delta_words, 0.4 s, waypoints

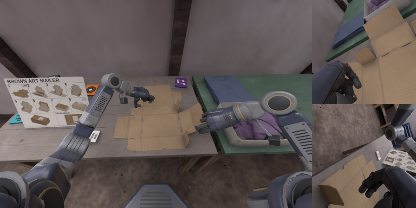R 218 432 252, -14 91 40, -95 0 -32, 46, tips 15 16 124, 24 77 126, 6 77 125, -10 40 66, -21 39 60. L -64 495 434, 10 99 3, -94 11 -33, 29, tips 16 -17 107, 16 -77 107, 6 -43 74, -10 -40 66, -21 -39 60. Base. Head 0 48. Camera 623, 0 75 67, 100 0 0

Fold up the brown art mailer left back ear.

R left 2 away 2 tipaway 0 open 31t500481500i500519500m500520500r500500500l501501499 L left 40 down 10 away 20 tipaway 0t500500500i500500500m500500500r500500500l500500500 B500501500 E499500
